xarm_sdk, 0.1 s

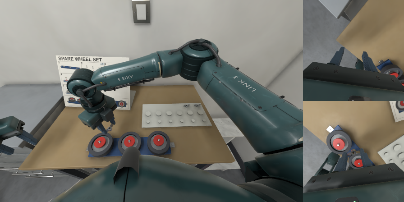R 356 122 120, -1 0 -100, 80 -60 -1, 38. L 336 430 105, -1 0 -100, 39 -92 0, 55. Base. Head -10 45. Camera 110 -14 482, 70 -12 -70, -17 -99 0
right.set_servo_cartesian([355.9, 121.6, 120.1, -179.6, 0.5, 53.2])
right.set_gripper_position(294)
left.set_servo_cartesian([336.2, 430.1, 105.2, -179.7, 0.2, 22.9])
left.set_gripper_position(428)
base.move(0.0, 0.0, 0.0)
head.move(-9.8, 44.7)

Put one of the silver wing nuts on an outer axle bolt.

right.set_servo_cartesian([337.6, 168.3, 113.1, -179.4, 0.0, 58.2])
right.set_gripper_position(0)
left.set_servo_cartesian([336.2, 430.0, 105.3, -179.8, 0.2, 22.9])
base.move(-0.2, 0.0, 0.0)
